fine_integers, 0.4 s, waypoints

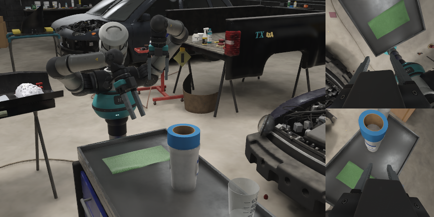R 545 -92 1367, 50 17 -85, 48 -87 11, 44. L 337 92 1435, 0 -3 -100, -42 -91 3, 61. Camera 1621 -517 1828, -84 41 -36, 44 90 -1
54545,-9198,136740,-28787,-7993,-8605,4381,33680,9180,143519,30382,-6621,70,6099

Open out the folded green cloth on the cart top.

48585,-11987,132384,-27433,-12722,-6161,4081,34664,8717,135861,28534,-11668,124,5201
